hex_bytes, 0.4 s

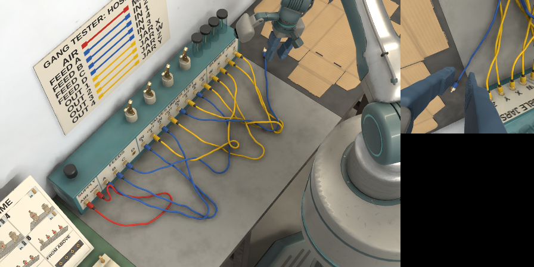R 178 1425 1103, -22 97 -6, -94 -23 -24, 26. Camera 1502, -3 87 50, 100 3 0

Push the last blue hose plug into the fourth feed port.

7C87677E17DF7FD84DB6A
